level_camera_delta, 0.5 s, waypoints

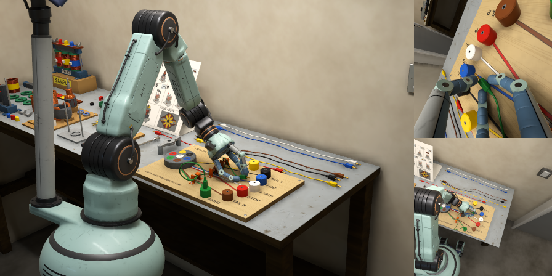R 75 749 1509, 58 65 -50, -48 76 44, 23, tips 0 -20 146, 18 8 146, -18 9 146. Base. Camera 782, -2 38 92, 100 5 0

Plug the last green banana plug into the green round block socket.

R500499499500500500501t500500500i500502500m501501501 B500500500
